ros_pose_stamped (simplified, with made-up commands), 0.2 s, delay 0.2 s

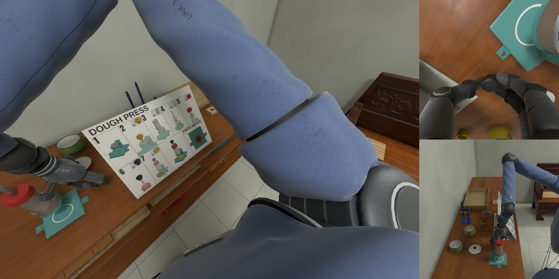R 576 205 844, 19 -13 -97, 57 82 0, 25, tips 0 -24 176, 15 24 177, -15 23 178. Base. Camera 125 -42 1353, 58 -36 -73, -52 -85 0
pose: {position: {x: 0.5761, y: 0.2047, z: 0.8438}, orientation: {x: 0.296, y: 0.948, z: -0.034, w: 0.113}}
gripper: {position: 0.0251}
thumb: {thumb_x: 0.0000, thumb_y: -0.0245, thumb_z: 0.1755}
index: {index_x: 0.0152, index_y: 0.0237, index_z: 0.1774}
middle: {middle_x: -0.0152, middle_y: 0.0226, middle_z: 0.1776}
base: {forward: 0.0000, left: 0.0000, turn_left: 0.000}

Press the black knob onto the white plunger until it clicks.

pose: {position: {x: 0.6071, y: 0.2274, z: 0.9179}, orientation: {x: 0.175, y: 0.978, z: -0.019, w: 0.116}}
gripper: {position: 0.0106}
thumb: {thumb_x: 0.0000, thumb_y: 0.0067, thumb_z: 0.1605}
index: {index_x: 0.0152, index_y: -0.0011, index_z: 0.1683}
middle: {middle_x: -0.0152, middle_y: -0.0014, middle_z: 0.1674}
